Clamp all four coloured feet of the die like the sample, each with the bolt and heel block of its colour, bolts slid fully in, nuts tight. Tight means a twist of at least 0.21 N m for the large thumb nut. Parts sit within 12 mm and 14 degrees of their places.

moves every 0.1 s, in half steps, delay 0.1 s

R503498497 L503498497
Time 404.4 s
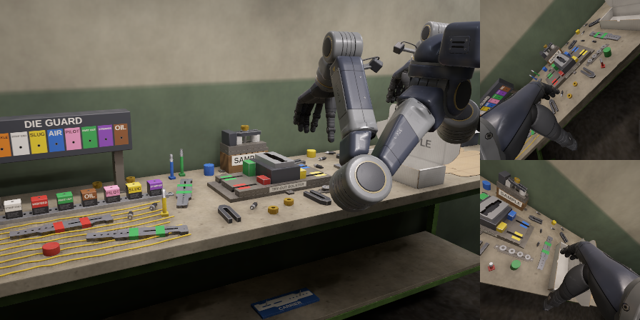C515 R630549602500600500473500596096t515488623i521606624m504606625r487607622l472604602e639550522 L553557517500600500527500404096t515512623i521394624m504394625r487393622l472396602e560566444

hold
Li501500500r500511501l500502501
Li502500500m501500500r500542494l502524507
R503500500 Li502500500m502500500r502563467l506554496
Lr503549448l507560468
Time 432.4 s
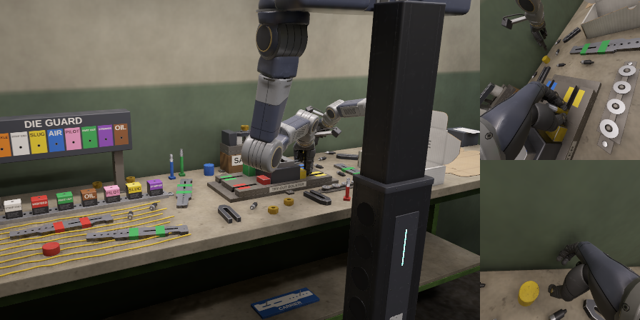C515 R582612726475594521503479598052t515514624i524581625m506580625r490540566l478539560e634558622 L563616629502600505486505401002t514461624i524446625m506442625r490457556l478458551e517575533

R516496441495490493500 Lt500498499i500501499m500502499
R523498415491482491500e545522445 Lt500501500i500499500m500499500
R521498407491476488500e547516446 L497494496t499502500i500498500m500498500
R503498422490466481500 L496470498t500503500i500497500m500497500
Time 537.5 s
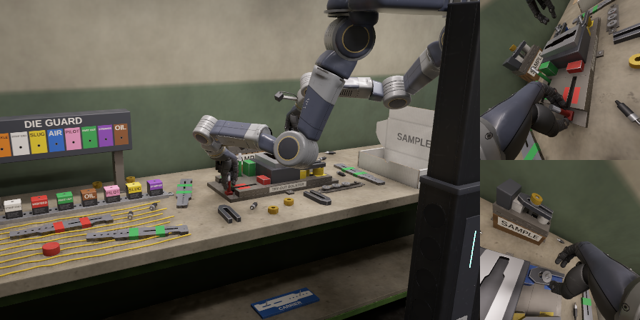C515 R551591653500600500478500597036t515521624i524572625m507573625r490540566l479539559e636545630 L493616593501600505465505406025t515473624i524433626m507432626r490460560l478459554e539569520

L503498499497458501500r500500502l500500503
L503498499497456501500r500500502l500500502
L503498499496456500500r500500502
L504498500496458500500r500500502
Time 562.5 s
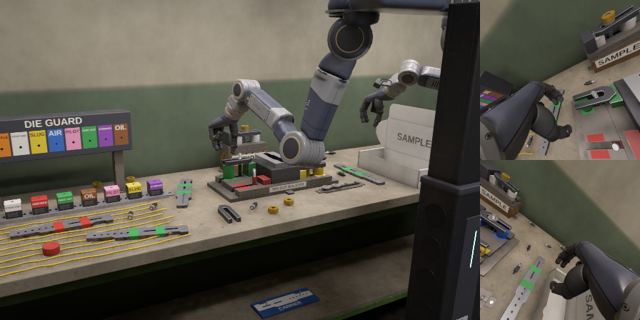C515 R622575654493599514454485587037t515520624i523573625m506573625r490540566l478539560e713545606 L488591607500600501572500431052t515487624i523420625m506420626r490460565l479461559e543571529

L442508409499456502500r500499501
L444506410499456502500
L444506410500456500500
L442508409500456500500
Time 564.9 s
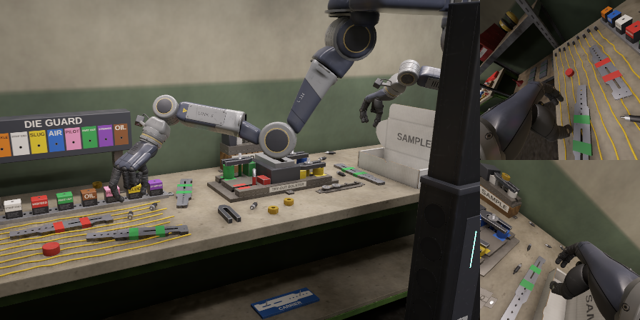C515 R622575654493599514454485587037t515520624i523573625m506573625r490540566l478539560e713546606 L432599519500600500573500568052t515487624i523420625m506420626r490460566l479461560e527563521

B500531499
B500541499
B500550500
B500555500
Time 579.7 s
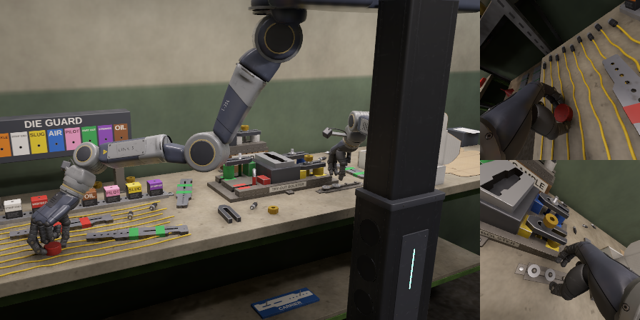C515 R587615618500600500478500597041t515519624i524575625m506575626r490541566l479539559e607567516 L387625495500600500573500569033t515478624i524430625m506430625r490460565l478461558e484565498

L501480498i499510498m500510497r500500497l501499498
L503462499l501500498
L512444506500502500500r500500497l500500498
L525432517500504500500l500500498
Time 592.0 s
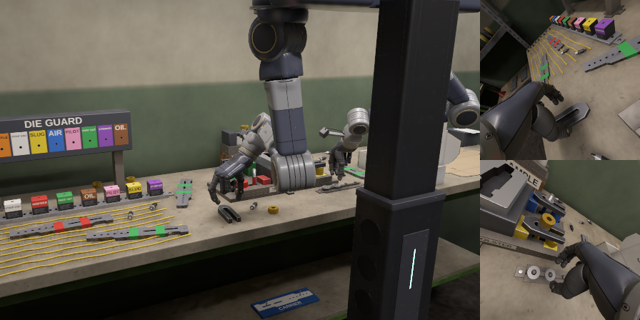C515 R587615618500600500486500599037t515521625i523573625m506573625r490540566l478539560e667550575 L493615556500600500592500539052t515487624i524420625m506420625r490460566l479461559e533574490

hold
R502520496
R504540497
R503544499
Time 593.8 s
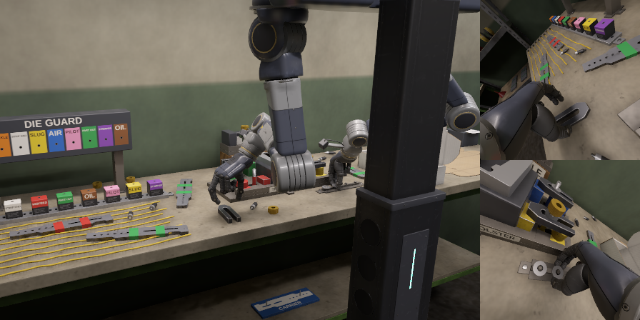C515 R587624617500600500486500599025t515528625i524567626m506568625r490540566l478539560e665552574 L493615556500600500592500539052t515487624i524420625m506420625r490460566l479461559e533574490

R501498498i499495499r500500497l501500497
R501486498r500500497l501501497
R499470497t500509498r500500497
R499446497r500500497l500500498
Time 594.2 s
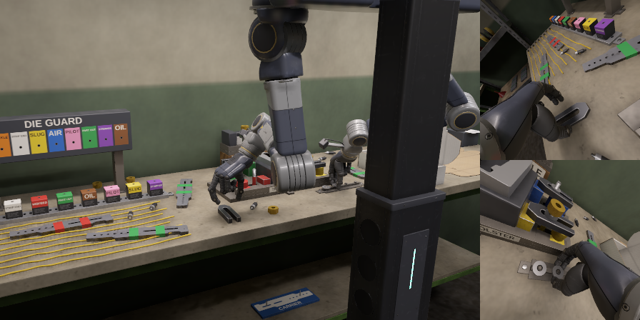C515 R587623617500600500486500599023t516529624i523567625m506567625r490540562l479539556e666552574 L493615556500600500592500539052t515487624i524420625m506420625r490460566l479461559e533574490

R500424500r500501497l500500498
R498408499
R489400499r500501498l500501498
R464410504t500510497i500495498m500494498r500501498
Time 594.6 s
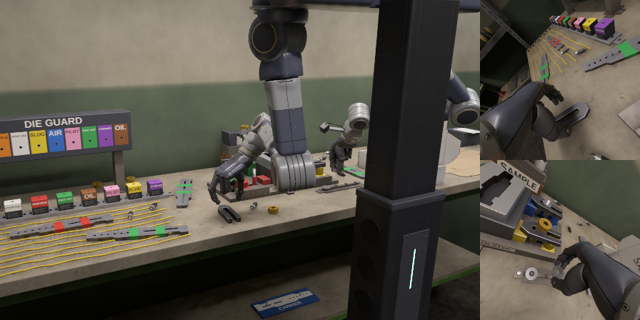C515 R587608618500600501486499599023t515529624i523567626m506567625r490541559l479540553e668549575 L493615556500600500592500539052t515487624i524420625m506420625r490460566l479461559e533574490

R435428507500498500500t500512497i500494498
R414454509500496500500t501513496i499494498m500493498r500501499l500501499e409546550
R402476510e397544550
R398486510501498498500r499501499e392536548
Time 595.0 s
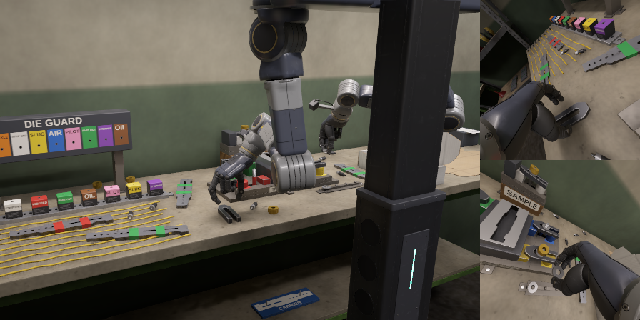C515 R575593619500600500485500599022t515530624i524566625m506567625r490542557l478541552e656556583 L493615556500600500592500539052t515487624i524420625m506420625r490460566l479461559e533574490

R398486510500496500500r499501499e395520547
R396486509e399502551
R396486509502496501500e401488552
R397486512e403478551
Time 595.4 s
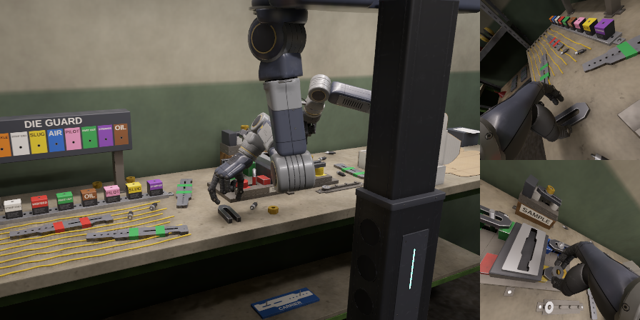C515 R553590622501600499483501599022t515530624i523566625m506567625r490542556l478542551e633560593 L493615556500600500592500539052t515487624i524420625m506420625r490460566l479461559e533574490

R397486512502496501500e406472546
R395484511e405466539
R395484511501496503500e406462530
R398484510e408460520
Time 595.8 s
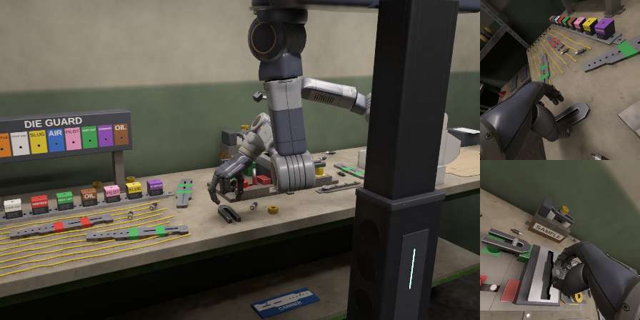C515 R530587625501600500481500598022t515530624i523566625m506567625r490543556l478542551e611554603 L493615556500600500592500539052t515487624i524420625m506420625r490460566l479461559e533574490

R400486511501496503500e410460512
R402494510e415460503
R414504509502496501500
R450524505
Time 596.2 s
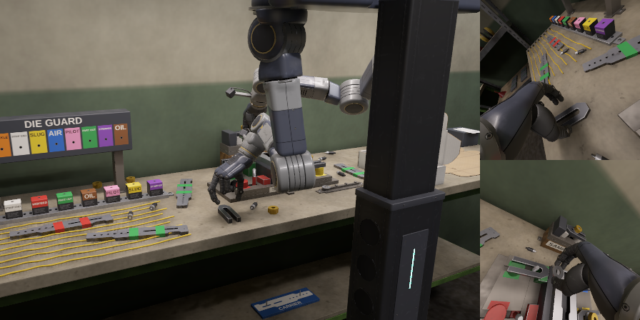C515 R508585627501600500478501598022t515530624i523566625m506567625r490543556l478542551e592545606 L493615556500600500592500539052t515487624i524420625m506420625r490460566l479461559e533574490

R486538502
R502528501
Rt500508498i500496499m500495498
hold
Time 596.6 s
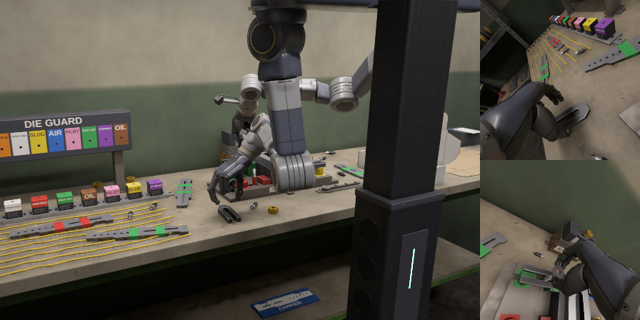C515 R501591628501600500477500597022t515530624i523566625m506567625r490543556l478542551e586544604 L493615556500600500592500539052t515487624i524420625m506420625r490460566l479461559e533574490

hold
hold
hold
hold
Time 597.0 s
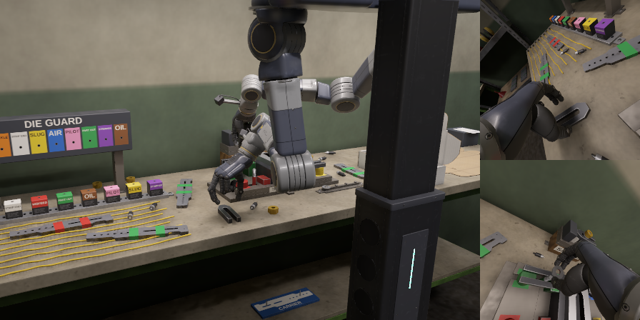C515 R501591628501600500477500597022t515529624i524566625m506567625r490543556l478542551e586545604 L493615556500600500592500539052t515487624i524420625m506420625r490460566l479461559e533574490

R504498500
Rt500510497m500494498
hold
Ri499495499
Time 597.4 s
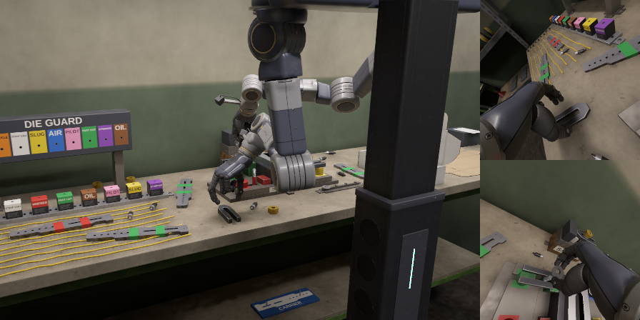C515 R501591629501600500477500597022t515530624i524566625m506567625r490543556l478542551e586545604 L493615556500600500592500539052t515487624i524420625m506420625r490460566l479461559e533574490

hold
R503506495t500511497
R503518490
R502524488t501511497
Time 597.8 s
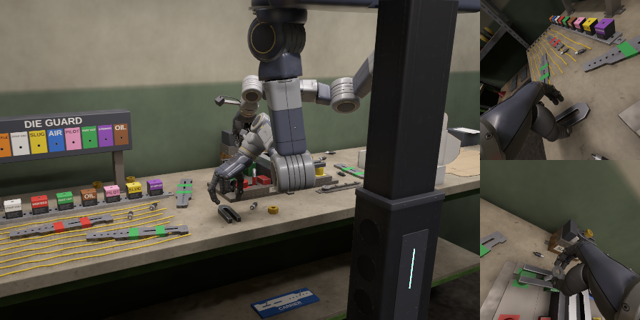C515 R501592628501600500477500597022t515529624i524566625m506567625r490543556l478542551e586545604 L493615556500600500592500539052t515487624i524420625m506420625r490460566l479461559e533574490

R504522488m500493498
R504514493
R502506496t501512497
Ri499494499
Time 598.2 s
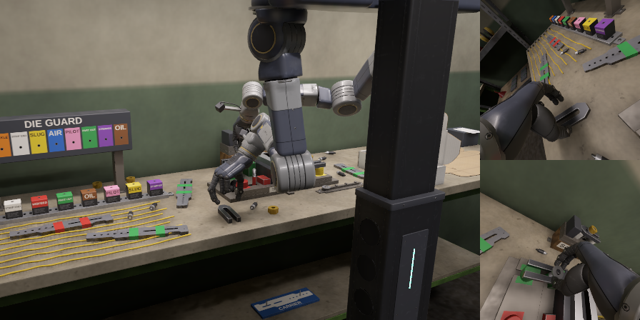C515 R502596626501600500477500597022t515529624i524566625m506567625r490543556l478542551e587547602 L493615556500600500592500539052t515487624i524420625m506420625r490460566l479461559e533574490

hold
hold
R503498499
R502500501
hold
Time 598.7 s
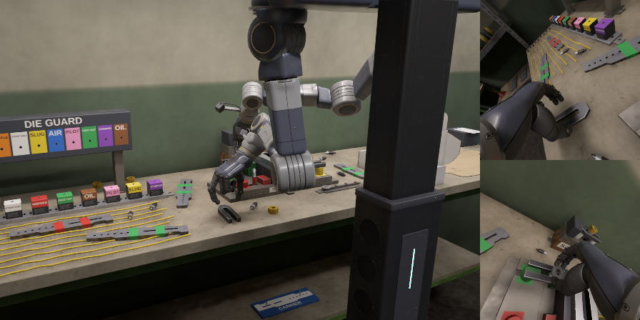C515 R501597626501600500477500597022t515529624i524566625m506567625r490543556l478542551e587547602 L493615556500600500592500539052t515487624i524420625m506420625r490460566l479461559e533574490

R503500499
R501502498
R501506498
R502506496
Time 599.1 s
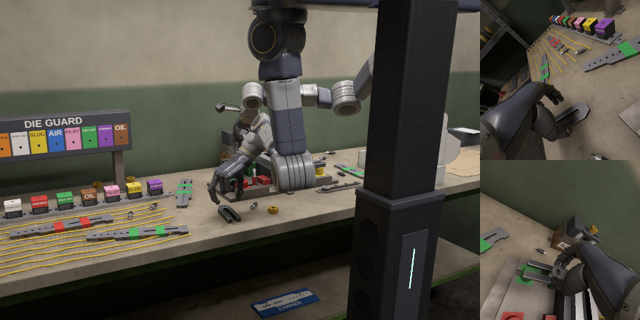C515 R502597627501600500477500597022t515529624i524566625m506567625r490543556l478542551e587547602 L493615556500600500592500539052t515487624i524420625m506420625r490460566l479461559e533574490

R504504497
R503502499
hold
hold
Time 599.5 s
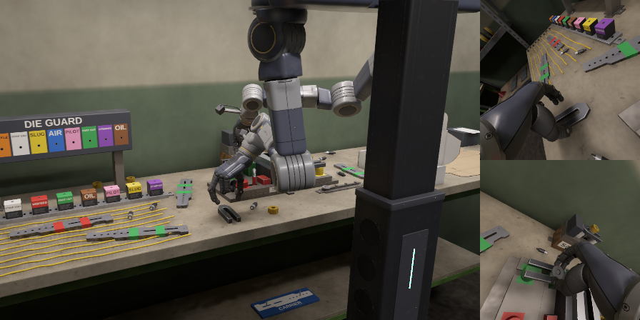C515 R502598627501600500477500597022t515529624i524566625m506567625r490543556l478542551e587548601 L493615556500600500592500539052t515487624i524420625m506420625r490460566l479461559e533574490

hold
R501506498
R501512498
hold
hold
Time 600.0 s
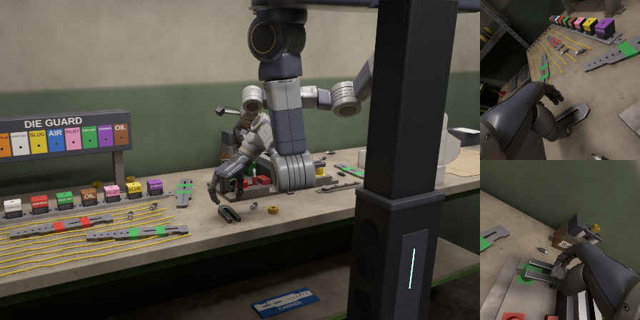C515 R501600627501600500477500597022t515529624i524566625m506567625r490543556l478542551e587548601 L493615556500600500592500539052t515487624i524420625m506420625r490460566l479461559e533574490

hold
Rt500506499i499497499m500496499 L503522499
Rt500501500i500499500m500499500 L504544500
Rt500499500i500502500m500502500 L503548499
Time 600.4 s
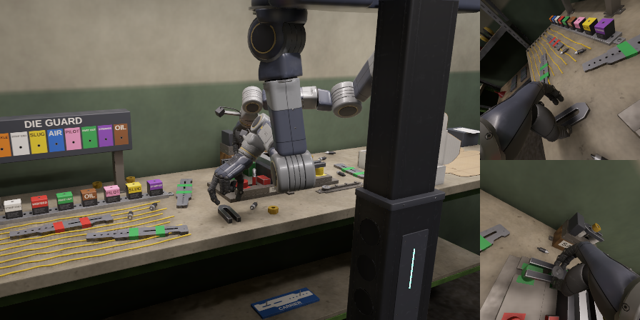C515 R501600627501600500477500597022t515529624i524566625m506567625r490543556l478542551e587548601 L493617556500600500592500539052t515487624i524420625m506420625r490460566l479461559e534574489

R503500499500502500500t500498500i500503500m500503500 L500540500
Rt500497500i500504500m500504500 L500522500
R502494496t500492500i500507500m500507500r500499502l500499501 L503506499
R502468496m500505500r501497503l500499503e501488512
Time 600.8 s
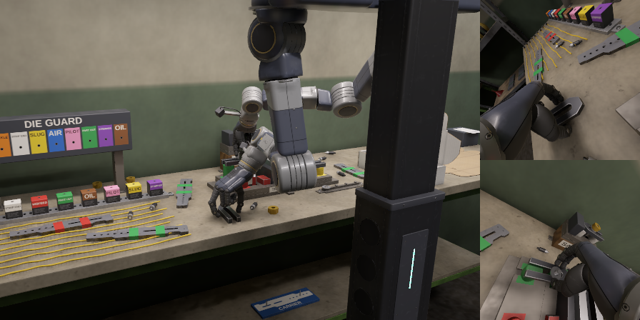C515 R502600627501600500478500598028t515526624i524569625m506570625r490543556l478542551e587548601 L493625556500600500592500539052t515487624i524420625m506420625r490460566l479461559e534574489

R507442499502498501500r500498506e506482519
R538438501502496501500r500499504l501499505 L501498498
R573448502504492502500r500500503
R600464502504490500500r500500502l500500503
